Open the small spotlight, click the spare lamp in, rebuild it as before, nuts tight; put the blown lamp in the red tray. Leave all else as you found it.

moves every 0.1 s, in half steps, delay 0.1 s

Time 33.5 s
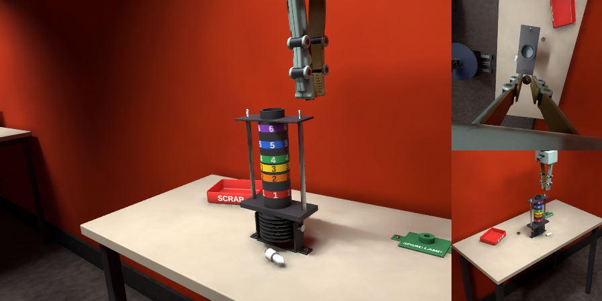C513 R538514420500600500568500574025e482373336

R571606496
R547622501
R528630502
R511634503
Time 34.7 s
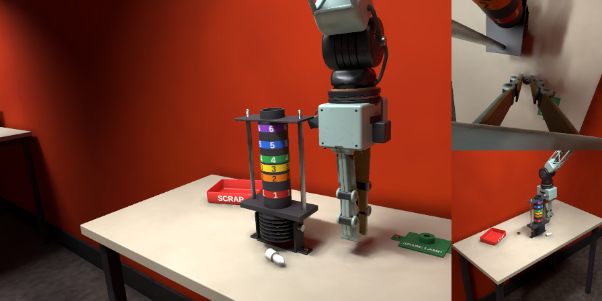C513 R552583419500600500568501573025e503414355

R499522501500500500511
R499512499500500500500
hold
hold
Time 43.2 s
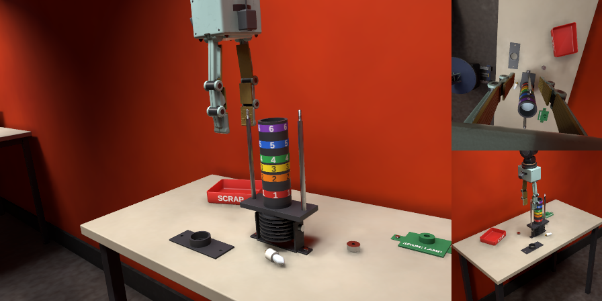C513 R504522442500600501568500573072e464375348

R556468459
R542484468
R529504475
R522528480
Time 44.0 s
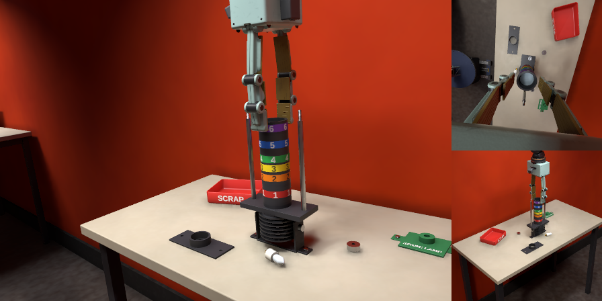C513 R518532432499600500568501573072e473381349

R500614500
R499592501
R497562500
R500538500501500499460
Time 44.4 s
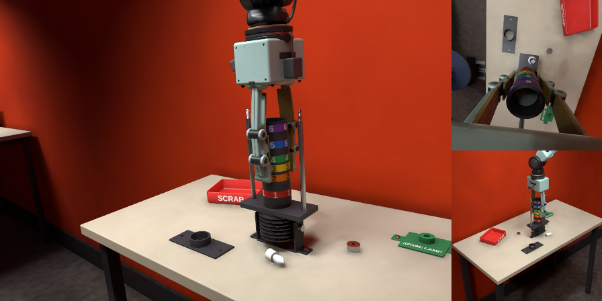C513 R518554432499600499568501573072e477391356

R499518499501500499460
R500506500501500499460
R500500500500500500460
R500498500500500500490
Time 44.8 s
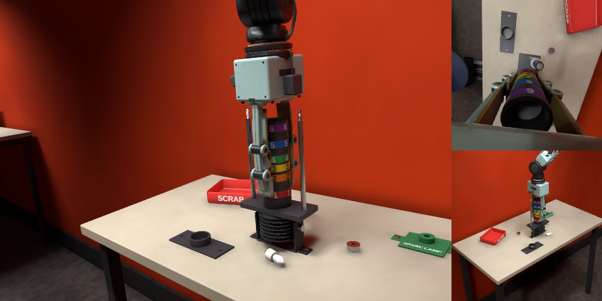C513 R517558432500600500568500573057e477392357

R500498500500500500490
R500498500500500500490
hold
hold
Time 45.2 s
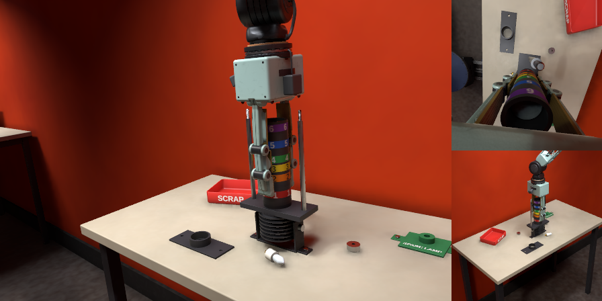C513 R517558432500600500568500573057e477392357

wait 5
R500496500
hold
hold
hold
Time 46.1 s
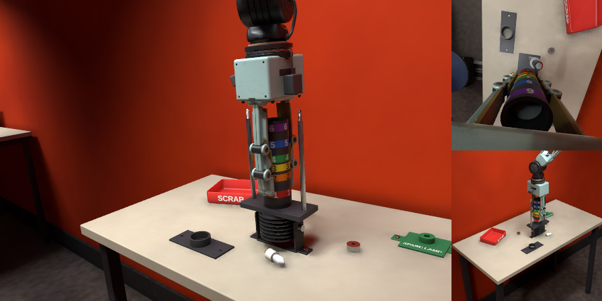C513 R518558432500600500568500573057e477392357

R500486500
R500472500
R499454499
R500442500
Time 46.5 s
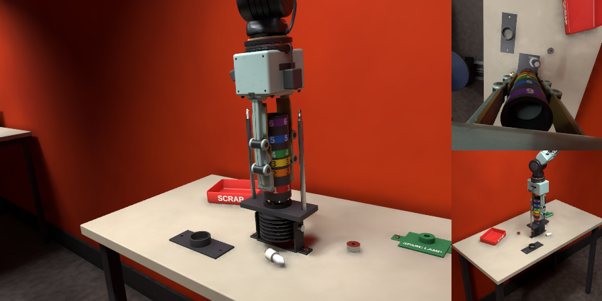C513 R517553432500600500568500573057e476389355

R500444500
R503454503
R516472512
R533478523
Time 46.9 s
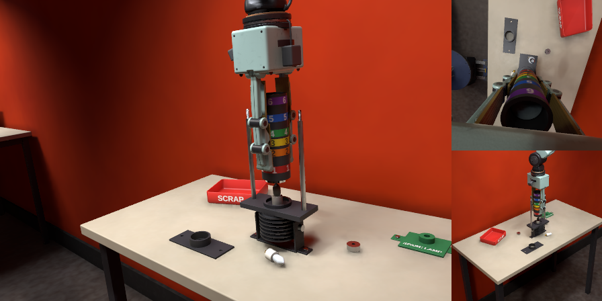C513 R518544433500600500568500573057e475385352

R557486536
R576498542
R588520541
R591542532
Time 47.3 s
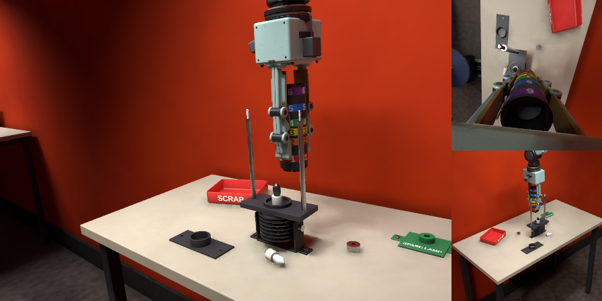C513 R533543441499600498568502573057e483396356

R587566522
R579578513
R567592509
R555596506
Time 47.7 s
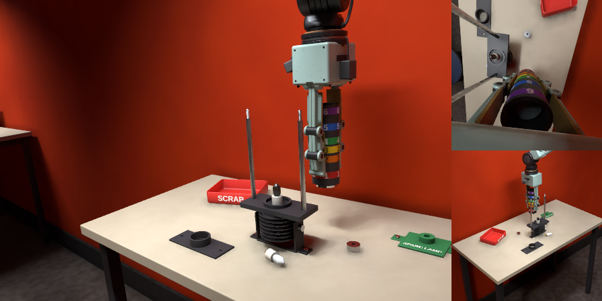C513 R549559444498600498568503573057e495414361

R537592502
R518580501
R506560500
R500542500
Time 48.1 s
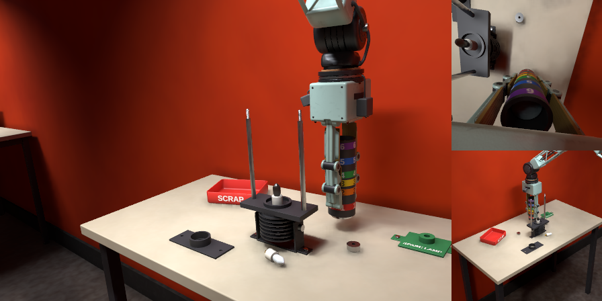C513 R554576445499600499568501573057e499426364

R499526499
R500520500501500499515
R500514500
hold
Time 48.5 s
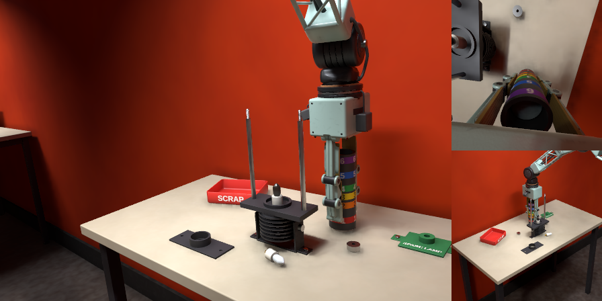C513 R554581445500600500568500573057e500428365

hold
hold
hold
hold
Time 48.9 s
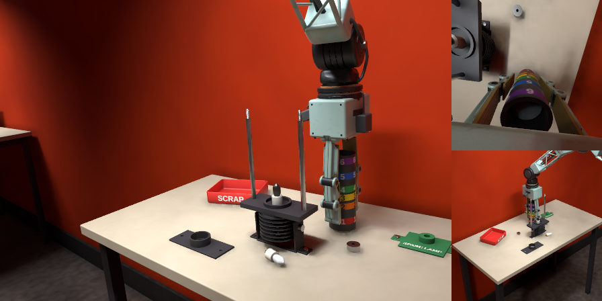C513 R554581445500600500568500573072e500428365

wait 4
R500502500
hold
hold
hold
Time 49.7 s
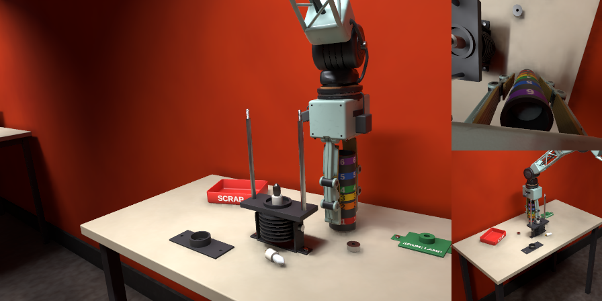C513 R554581445500600500568500573072e500429365

R500484500
R500464500
R500430500
R500406500
R500378500
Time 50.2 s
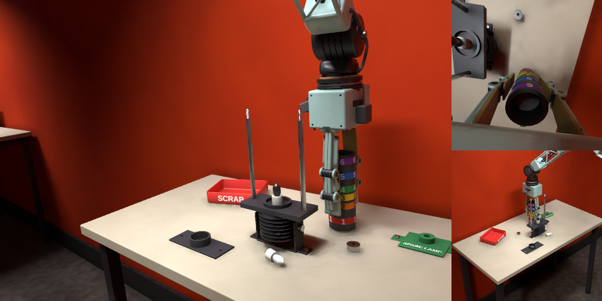C513 R554571445500600500568499573072e498420362

R499364499
R500360494496502496500
R498360487493506487462
R492370468484512471500
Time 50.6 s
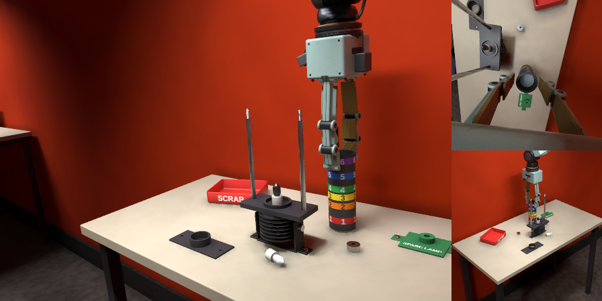C513 R554544444503600500569498573072e492403356

R486384442475514454500
R477410423471512444500
R474434411468506441500
R473460407469496443500
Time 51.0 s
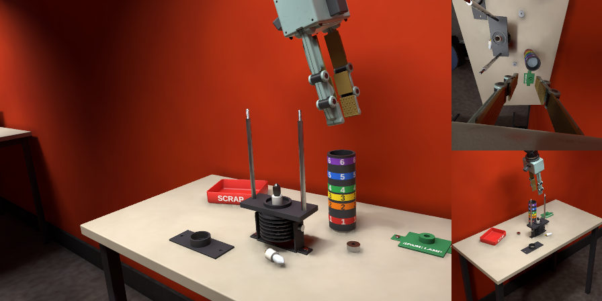C513 R551522431532594486572485568038e473384352

R471478409468488444500
R470492410468480447500
R469506417468472450500
R466516423467466454500
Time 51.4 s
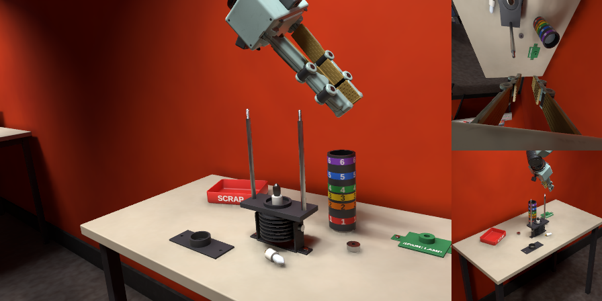C513 R545518413566572476556474579034e457377353

R465524433465462458500
R462536447465456464500
R461544457468452467500
R456556471468446469500
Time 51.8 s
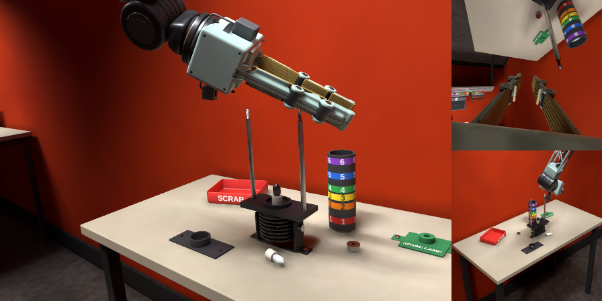C513 R538523400588546488522481596034e448381359

R450566488468442472500
R441578507474440475500
R435588524480438478500
R429594542487438482500
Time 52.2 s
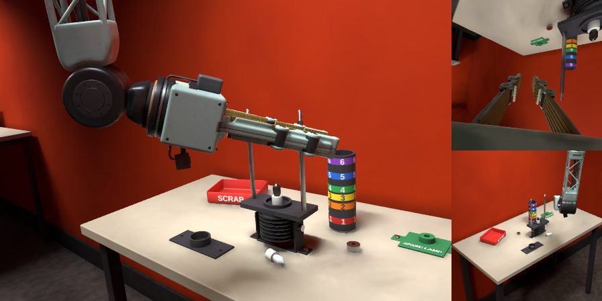C513 R527537398594528521478500598034e446399373

R429594554496440487500
R433588563504444490500
R442584572513448490500
R458570576520454491500
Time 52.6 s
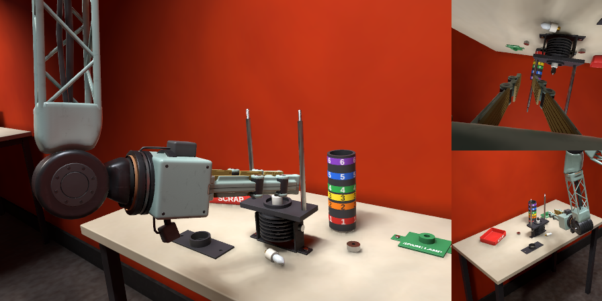C513 R513555410581520556442506582034e451426386

R480550573521464493500
R502528558517476494500
R516512541
R520502522
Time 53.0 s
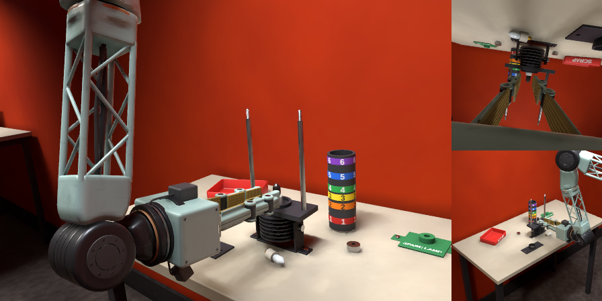C513 R509565423569509572428500569034e459443389

hold
hold
hold
R510500510
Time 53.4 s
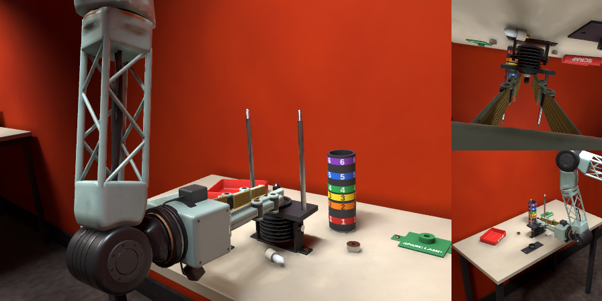C513 R511565425568509573426500568034e462442388

R520500517
R523502519
R517502514
R510500510
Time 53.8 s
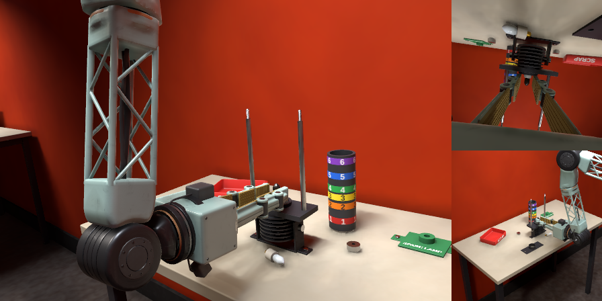C513 R514565428568508573427500568034e464442387

hold
R500500500
R499502499500498500466
hold
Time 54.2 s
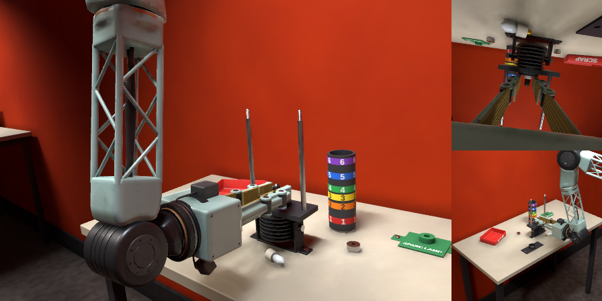C513 R515565429567509573426500568034e465442387

R500500500500500500500
hold
hold
hold
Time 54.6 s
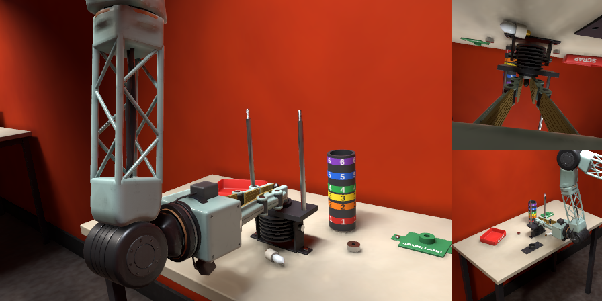C513 R515565429567509574426500567020e465442387

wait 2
R503492497
R503486497
R503474497
R503464497
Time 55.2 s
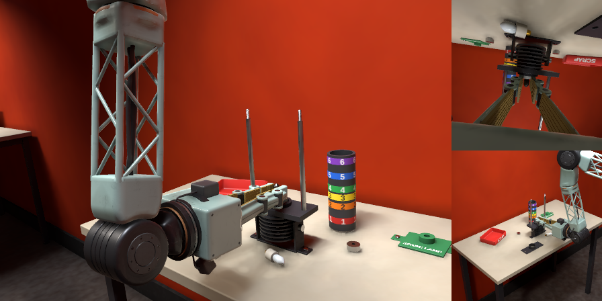C513 R515563429567509574426500567020e465439386

R501472499
R500478500
R500486500
R500494500
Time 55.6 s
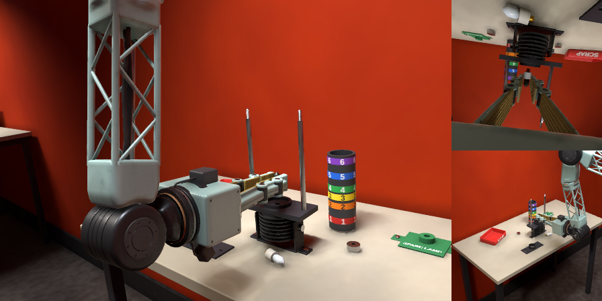C513 R515558429567509574426500567020e464434385

hold
hold
R493490499499502501500
R482480499494504503500
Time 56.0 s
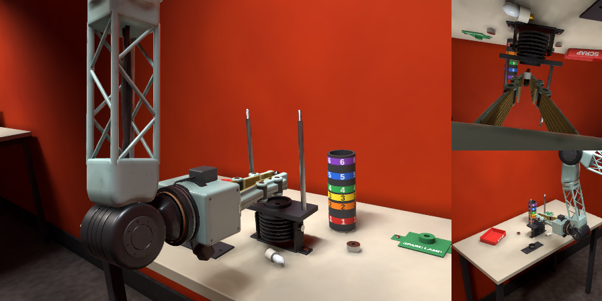C513 R515558429567509573426500568020e464434385

R459480499487514507500
R441490498482524513500
R432492504485538516500
R439490511492548520500
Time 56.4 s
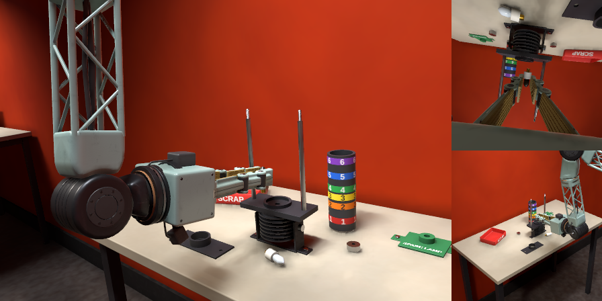C513 R505554429575519563435501576020e443421385

R447492526503556525500
R455492538515558528500
R460494553525560532500
R466498564533560535500
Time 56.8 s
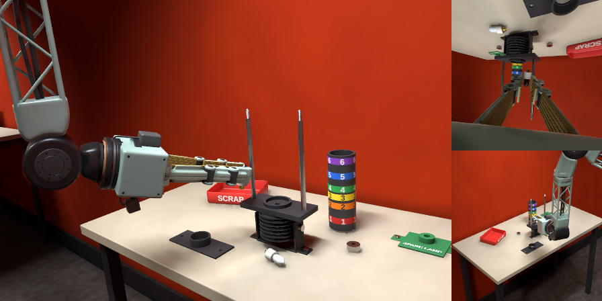C513 R496553436590529533471484594020e419413384

R469504576539560537500
R475512584543558539500
R482516591546558542500
R490520596550558543500
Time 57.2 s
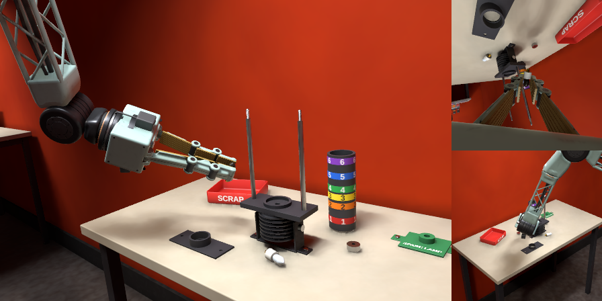C513 R490555452588548502522456587020e415416386

R498522600552558544500
R503526603552556547500
R510528604552556550500
R519528604550556551500
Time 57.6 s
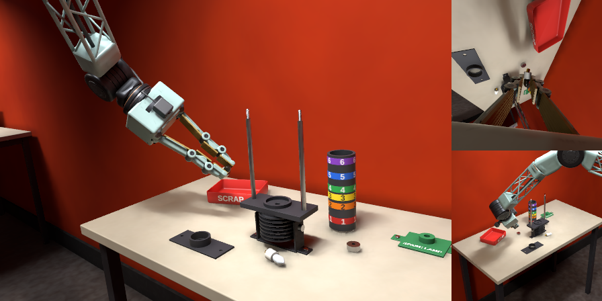C513 R489560473566574487569447549020e426426390

R526530603549554556500
R531534597548552557500
R533536590546550559500
R531542577541546556500
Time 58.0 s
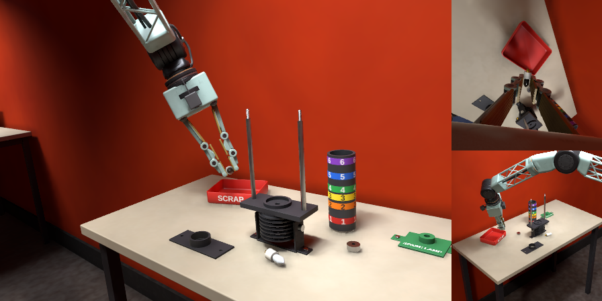C513 R493566494529596494596471502020e446441392

R528546560536540552500
R519546535526528536500
R512540514516514521500
R506524500507506507500
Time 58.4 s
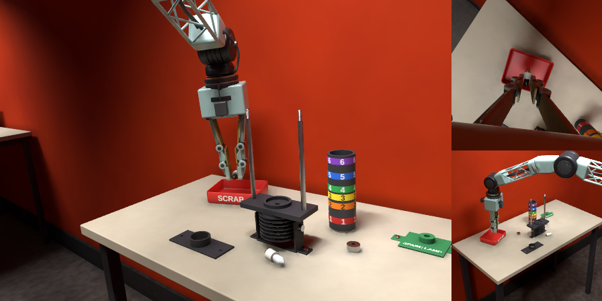C513 R497574503503600508598499479020e461451390

hold
R501502496
hold
hold
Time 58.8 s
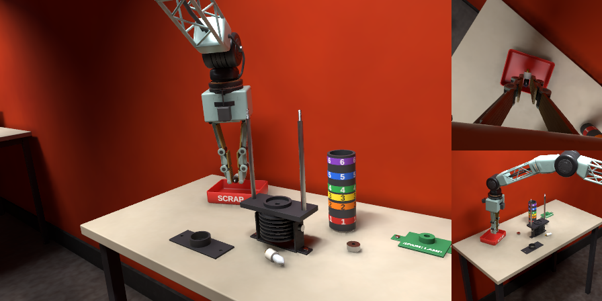C513 R497575503502600509598500478020e462450390

hold
R500514500
R500528500
R500540500
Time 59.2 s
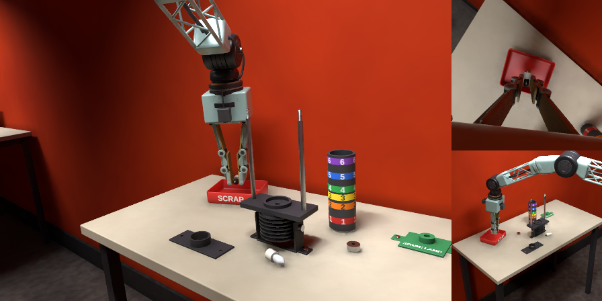C513 R497578503502600508598500478020e462452390

R499540499
R500534500
R500524500501500501514
hold
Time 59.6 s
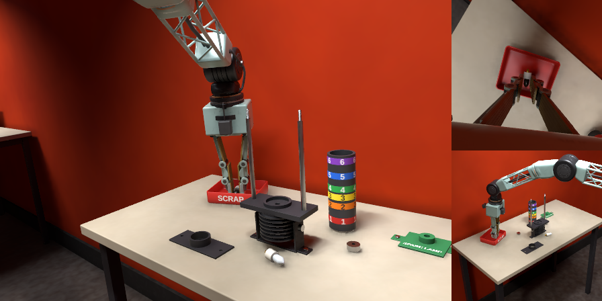C513 R497585503502600508598500478020e462457391

R500504500
R500500500
hold
hold
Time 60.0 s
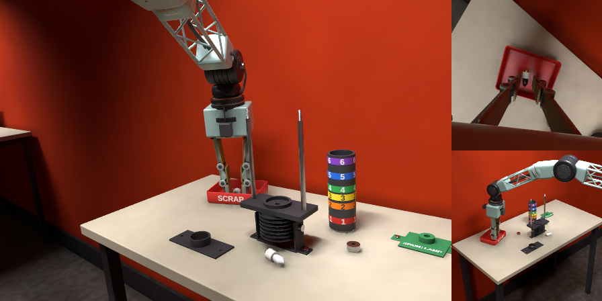C513 R497585503502600509598500478034e462457391

hold
hold
hold
hold
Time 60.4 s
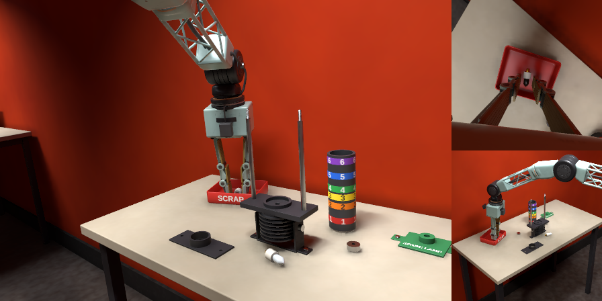C513 R497585503502600509598500478034e462457391

hold
hold
R500484500
R500464500
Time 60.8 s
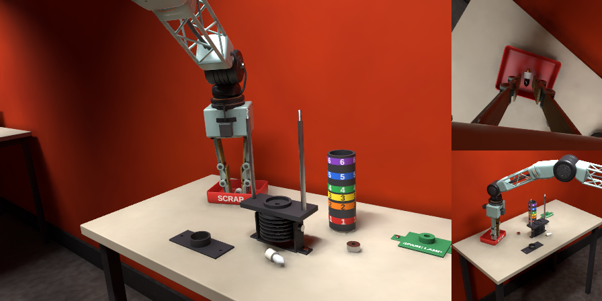C513 R497585503502600509598500478034e462456391

R500436494
R498420487500502500495
R492418465499504499500
R485430441499506499500
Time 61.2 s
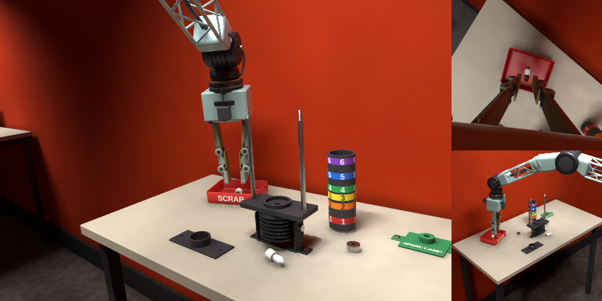C513 R497570499502600509597500477029e461441388

R479448418
R476460404496502496500
R473472393493500493500
R471482380491498492500
